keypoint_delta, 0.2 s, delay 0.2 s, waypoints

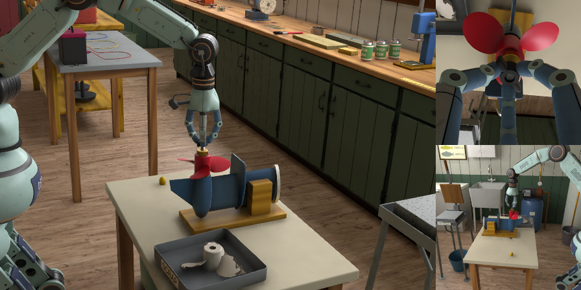R -25 531 1400, 1 100 0, 0 0 100, 19, tips 0 -17 147, 16 9 147, -15 9 146. Base. Camera 796, 1 36 93, 100 -3 0

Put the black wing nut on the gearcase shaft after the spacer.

R500508500500500516500500484t501513494i483488490m514493493 B500500500
